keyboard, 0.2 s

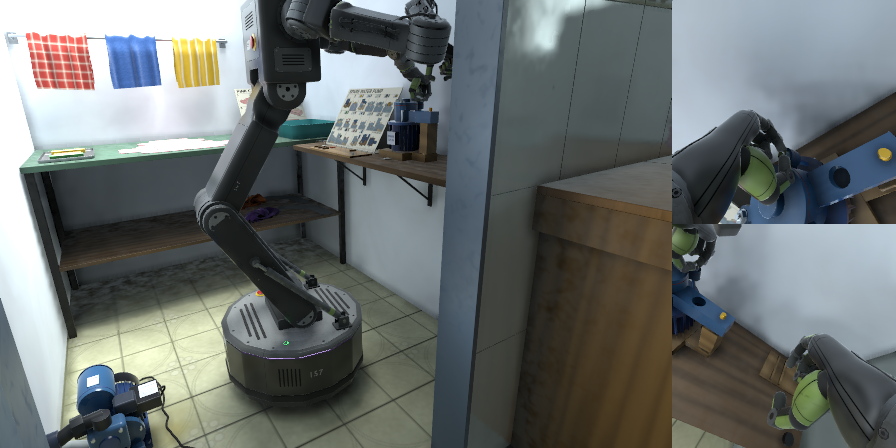R 323 -9 1332, 0 100 0, 87 0 50, 23, tips 17 21 106, 17 73 107, 6 44 74, -10 40 66, -21 39 60. L 322 63 1621, 0 100 0, -84 1 -54, 0, tips 18 -37 105, 19 -56 106, 7 -44 64, -10 -42 57, -22 -41 52. Base. Camera 1027, -1 32 95, 100 3 0

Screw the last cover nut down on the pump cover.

L> z7 thumb 0 8 1 index -1 -8 1 middle 0 1 4 ring 0 1 4 little 0 1 3
